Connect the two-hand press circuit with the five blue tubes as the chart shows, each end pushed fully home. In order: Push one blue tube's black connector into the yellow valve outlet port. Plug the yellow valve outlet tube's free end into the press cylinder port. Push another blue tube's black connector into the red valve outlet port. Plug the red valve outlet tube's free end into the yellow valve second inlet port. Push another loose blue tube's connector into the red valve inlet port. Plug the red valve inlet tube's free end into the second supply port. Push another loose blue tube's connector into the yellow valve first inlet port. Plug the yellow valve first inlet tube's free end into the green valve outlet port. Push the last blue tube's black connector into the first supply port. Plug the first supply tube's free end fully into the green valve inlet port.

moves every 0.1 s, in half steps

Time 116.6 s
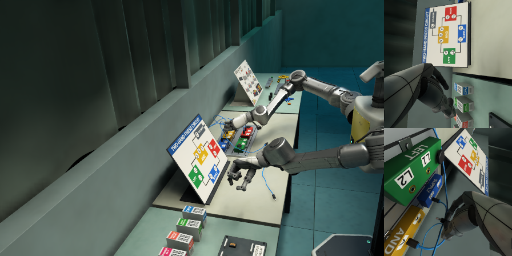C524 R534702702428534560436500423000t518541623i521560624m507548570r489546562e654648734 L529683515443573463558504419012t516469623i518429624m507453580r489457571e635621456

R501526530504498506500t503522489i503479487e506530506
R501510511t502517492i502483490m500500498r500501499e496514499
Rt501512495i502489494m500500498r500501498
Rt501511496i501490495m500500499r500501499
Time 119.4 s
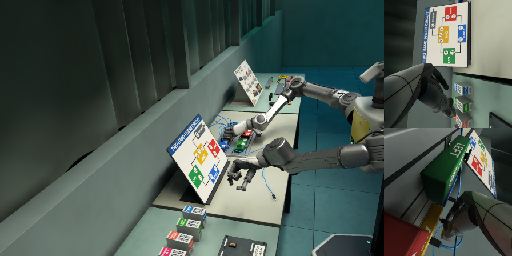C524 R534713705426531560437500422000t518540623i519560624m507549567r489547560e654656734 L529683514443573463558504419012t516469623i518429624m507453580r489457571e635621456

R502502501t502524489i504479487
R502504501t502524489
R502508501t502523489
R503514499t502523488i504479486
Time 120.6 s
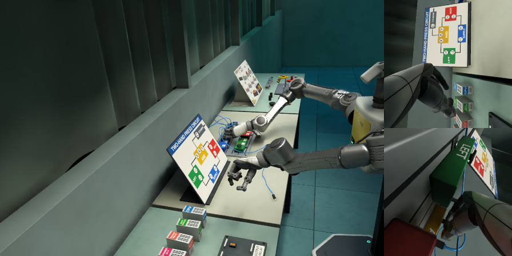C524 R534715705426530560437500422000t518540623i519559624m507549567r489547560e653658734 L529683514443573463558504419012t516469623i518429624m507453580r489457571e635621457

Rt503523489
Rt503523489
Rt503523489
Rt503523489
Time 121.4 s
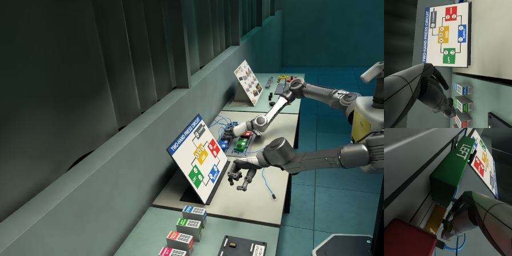C524 R534715705426530560437500422000t518540623i519559624m507549567r489547560e653658734 L529683516444574463559504420012t516469623i518429624m507453580r489457571e634620457

R504502499 L524502573511490485500
R504492501t500499500 L535504598515486480500e452470547
R504486499499500502500i500501500 L541506609515486480500e445470556
R505488497t500498500i500503500 L543512610515488482500e444478559
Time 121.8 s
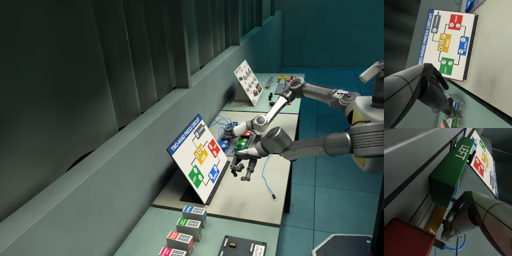C524 R534714705426531560437500422000t518538623i519561624m507549567r489547560e654657734 L536685536458585467567504426012t516469623i518429624m507453580r489457571e625615466

R508490494t499495500i499506500m500499503r500499502 L543514610513490485500e443486563
R511486491t500500499i499501500m500498507r500499505 L541514611513490485500e444488568
R520480486t500499499i499502500m500498508r500499506 L541518611513490485500e445492570
R529472478t499497499i499504500m500500507r500499506 L543518610513492487500e445496574
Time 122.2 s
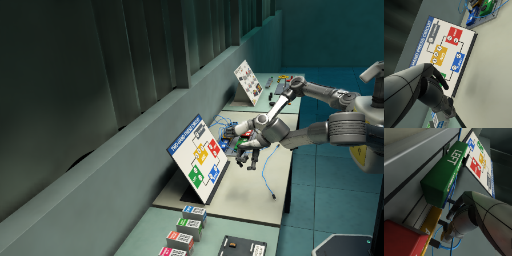C524 R537712703426531560437500422003t517536622i518564624m507546574r489546565e655655735 L546689560471592473573503432012t516469623i518429624m507453580r489457571e614612480

R537460472499500497500t499494500i499506500m499500505r500499505 L543518610514492490500e449500576
R546450471497502497500r500498504 L541518609514492490500e450504580
R551444487491508490500m500500502 L542520607512492489500e453508583
R553444512484516480500r500499502 L542520607514492490500e456512587
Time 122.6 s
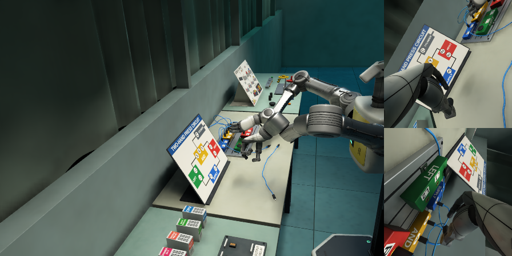C524 R546702699429536560435499424011t516531622i518570624m507546579r489544570e661646737 L555693585481596480578502437012t516469623i518429624m507453580r489457571e603612498

R561446539474520472500m500501501 L541520609514492490500e460516588
R568446563468524468500 L542520607513492492500e463520591
R575448578468524470500 L544522608513492492500e468526590
R579448584467524472500 L542522607513492492500e471530592
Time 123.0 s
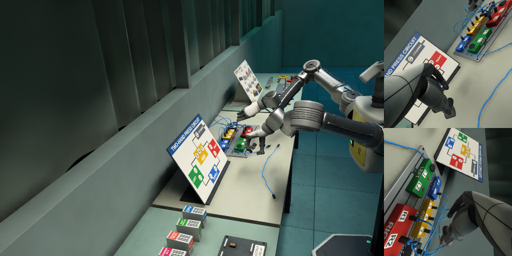C524 R559693709447559560425500434012t516530622i518571624m507547580r489543571e678632739 L563698607488598487581502442012t516469623i518429624m507453580r489457571e595616518

R581450586467524474500 L542522607516492491500e476532591
R581454584466522476500 L541522604516492491500e481534588
R583456587465522478500 L541524604515492492500e486540590
R584458589467524478500 L542526607515490492500e491544590
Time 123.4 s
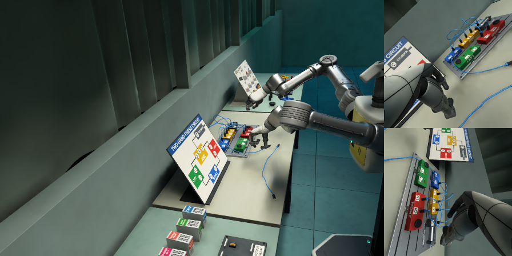C524 R580684730471584546414499449012t516530622i518571624m507547580r489543572e701628739 L573704635497600498586502449012t516469623i518429624m507453580r489457571e591622538

R583462591465524480500 L542526607518490491500e495548589
R583464591460524480500 L541526604520490492500e499550584
R579468586458526480500 L540528602520490492500e502556581
R571474579458526482500 L540528602522488491500e507562580
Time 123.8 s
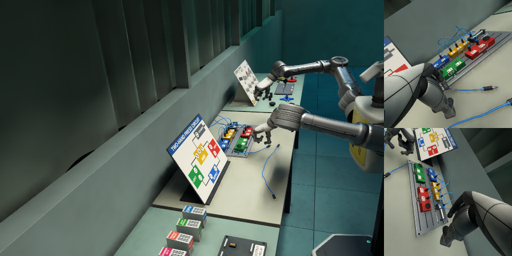C524 R599677749490597522406499465012t516530622i518571624m507547580r489543572e714631739 L583710659504599510590501456012t516469623i518429624m507453580r489457571e591633557

R555482563463522485500 L536528592522488491500e509564568
R538488542470518490500 L532526580522488492500e511560556
R522494522484512492500 L525518559521490494500
R508496507 L515512537516494497500
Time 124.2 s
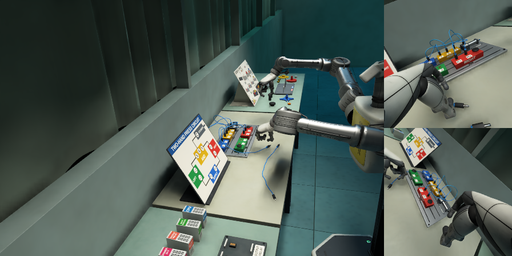C524 R608676758499600500402499478012t516530622i518571624m507547580r489543572e715632739 L590716679509596526593501464012t516469623i518429624m507453580r489457571e594645570

L508504515509496499500
R501496498500500500500
R503498499 L501498498
hold
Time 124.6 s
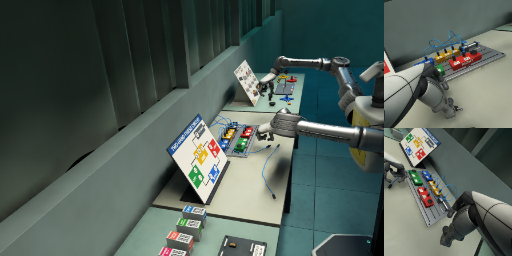C524 R608675758500600499402500478012t516530622i518571624m507547580r489543572e715631739 L591717681509595529594502466012t516469623i518429624m507453580r489457571e594647572

hold
hold
R501496496
R500496494 L499498496
hold
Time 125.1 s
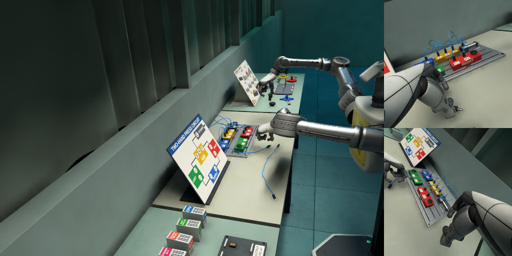C524 R608675758500600500402500478012t516530622i518571624m507547580r489543572e715631739 L591717681509595529594502466012t516469623i518429624m507453580r489457571e594647571

R502498494 L501498496
hold
hold
L500498494500508500500
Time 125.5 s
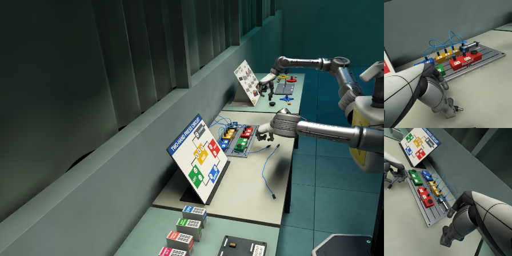C524 R608675758500600500402500478012t516530622i518571624m507547580r489543572e715631739 L591717681509595529594502466012t516469623i518429624m507453580r489457571e594647571

L498498487500518500500
L496498480500530500500
L496498475500538500500e485490457
L494498475501542498500e487486458
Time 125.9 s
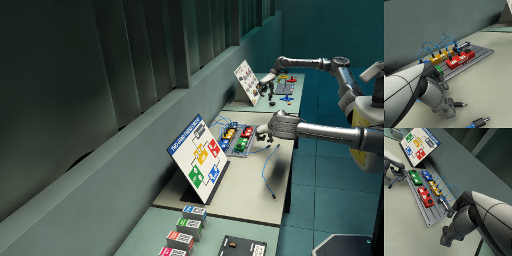C524 R608675758500600499402500478012t516530622i518571624m507547580r489543572e715631739 L590717678513595527587502451012t516469623i518429624m507453580r489457571e591646564

L494498475501542498500e489488463
L494498479502534501500e494488475
L497498484502524501500e497490484
L499498491501514498500e499496496
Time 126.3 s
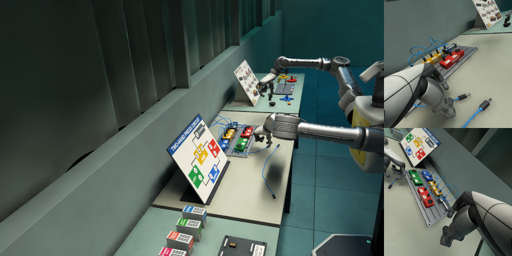C524 R608675758500600500402500478012t516530622i518571624m507547580r489543572e715631739 L589717673521595523569502427012t516469623i518429624m507453580r489457571e589643557

Le501496503
L501496498500500500500
hold
L504500499
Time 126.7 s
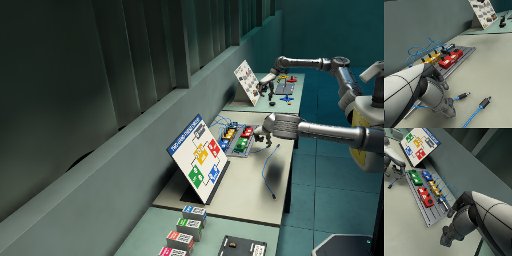C524 R608675758500600500402500478012t516530622i518571624m507547580r489543572e715631739 L588717673522595522567502426012t516469623i518429624m507453580r489457571e589643557

L509506503
L514514509500502500500
L520522517500504500500
L525528521500506500500
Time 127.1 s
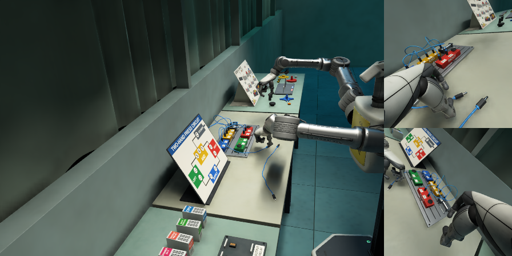C524 R608675758500600500402500478012t516530622i518571624m507547580r489543572e715631739 L591720675522595521566501425012t516469623i518429624m507453580r489457571e590646560

L520530517
L513526511
L508520503
L504516499
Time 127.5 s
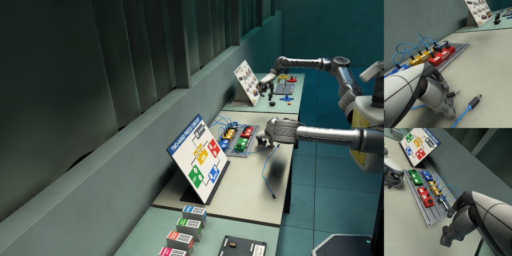C524 R608675758500600500402500478012t516530622i518571624m507547580r489543572e715631739 L594726678523595521565501424012t516469623i518429624m507453580r489457571e590652563

L503510499
L501504498
L501504498500502500500
hold
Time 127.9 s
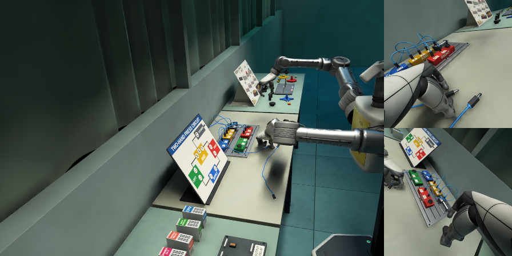C524 R608675758500600500402500478012t516530622i518571624m507547580r489543572e715631739 L594727678523595521564501423012t516469622i518430623m507453580r489457571e590653563

hold
Lt500499500i500501500
Lt501496500i500505500
hold
Lt500496501i500504501
